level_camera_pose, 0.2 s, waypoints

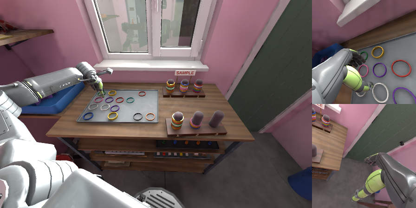R 521 156 163, 0 100 0, 39 0 92, 96, tips 15 -12 123, 21 106 124, 4 106 125, -13 107 122, -28 104 102. L -358 418 559, 0 100 -2, 42 -2 -91, 62, tips 15 -8 124, 21 -85 125, 4 -85 125, -13 -85 122, -28 -89 109. Base. Head 23 43. Camera 511, 0 68 73, 100 0 0
R630539291500600500539500592096t500500500i500500500m500500500r500500500l500500500 L411604390500600498542498409062t500500500i500500500m500500500r500500500l500500500 B500500500 E500500

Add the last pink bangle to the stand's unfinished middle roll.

L400612394500600499542499409062m500501500l500499500
